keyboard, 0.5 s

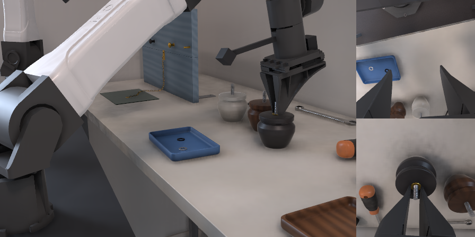R 180 194 742, 21 98 8, -34 0 94, 15. L -128 102 854, 5 100 -1, -31 3 95, 75. Camera 268, -1 27 96, 100 3 0

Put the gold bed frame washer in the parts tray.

R> d1 r31 i1 l2 x3
